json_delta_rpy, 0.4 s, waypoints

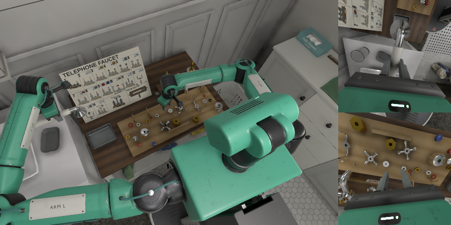R 502 6 129, -1 0 -100, -47 88 0, 35. L 506 498 343, 0 0 -100, -99 -13 0, 23. Base. Camera -6 270 1141, 41 -23 -88, -38 -92 7

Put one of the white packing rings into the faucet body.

{"right": {"position": {"x": 6.8, "y": 46.9, "z": -64.2}, "rotation": {"roll": 0.5, "pitch": -0.4, "yaw": 6.5}}, "left": {"position": {"x": -0.3, "y": -0.3, "z": 1.0}, "rotation": {"roll": -0.1, "pitch": 0.0, "yaw": 0.0}, "grip": 0.00}}
